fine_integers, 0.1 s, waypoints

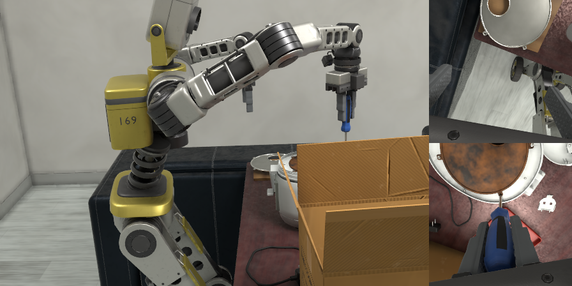R 499 -88 325, -2 -2 -100, 81 59 -2, 24. L 287 391 241, 0 0 -100, 0 -100 0, 110. Base. Camera 97 -1621 817, 3 94 -33, 100 -6 -7
49873,-8806,32489,-14248,-27908,338,2393,28710,39097,24075,31411,18,12,11000,0,0,0

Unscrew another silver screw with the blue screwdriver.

49558,-8851,31793,-4063,-31096,366,0,28760,39027,24119,31416,16,5,11000,-32,3,0
